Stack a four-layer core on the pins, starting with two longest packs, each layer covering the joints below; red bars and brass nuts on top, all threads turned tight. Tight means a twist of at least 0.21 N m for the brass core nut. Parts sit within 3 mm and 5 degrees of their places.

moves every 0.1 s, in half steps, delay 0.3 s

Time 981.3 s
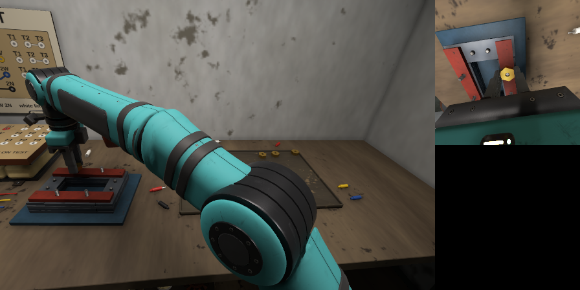C529 R406599383500600500495500600027

hold
hold
hold
R499496498500498500513
hold
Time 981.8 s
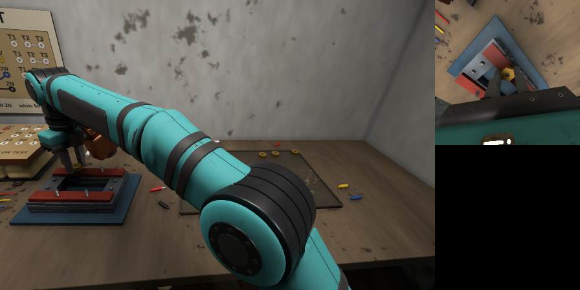C529 R406599383500600500541500591027

hold
hold
R503496497500492500500
R503496497500456500500
R503496497500412500500
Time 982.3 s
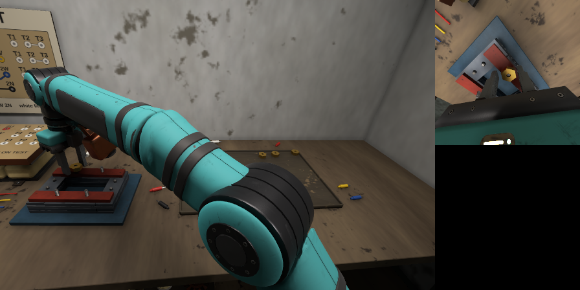C529 R406599382500600500540500592040

R501496497500376500500
R502496499500358500500
R501498497500352500500
R501498497500350500500
R503496497501350502500
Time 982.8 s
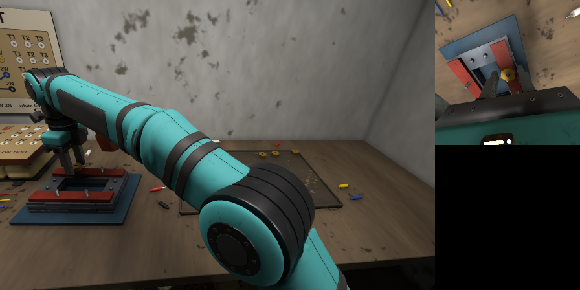C529 R406599383500600500497500600040

R501496497501350502500
R503496497501352502500
R501496497502352499500
R501496497502352499500
R502496499500350500500
